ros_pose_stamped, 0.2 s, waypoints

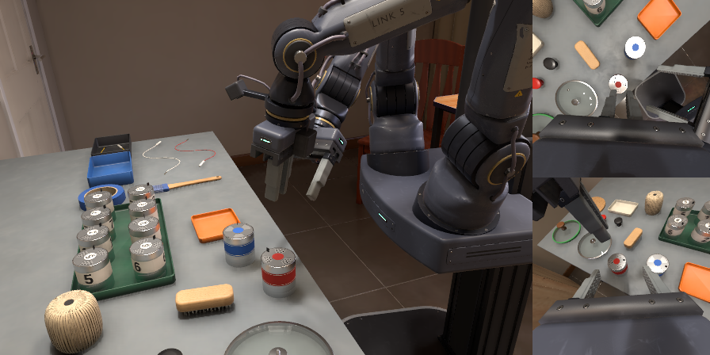R 402 180 957, 51 57 -65, 68 -73 -10, 77. L 441 250 993, 14 -14 -98, -62 -79 2, 17. Camera 517 848 1282, -9 -91 -41, -99 12 -5
right_pose: {position: {x: 0.4021, y: 0.1802, z: 0.9575}, orientation: {x: -0.852, y: -0.310, z: -0.372, w: 0.197}}
right_gripper: {position: 0.0770}
left_pose: {position: {x: 0.4413, y: 0.2504, z: 0.9933}, orientation: {x: 0.941, y: -0.323, z: 0.090, w: 0.043}}
left_gripper: {position: 0.0167}

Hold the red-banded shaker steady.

right_pose: {position: {x: 0.4087, y: 0.1987, z: 0.9243}, orientation: {x: -0.803, y: -0.350, z: -0.428, w: 0.223}}
left_pose: {position: {x: 0.4539, y: 0.2396, z: 0.9594}, orientation: {x: 0.923, y: -0.368, z: 0.103, w: 0.048}}
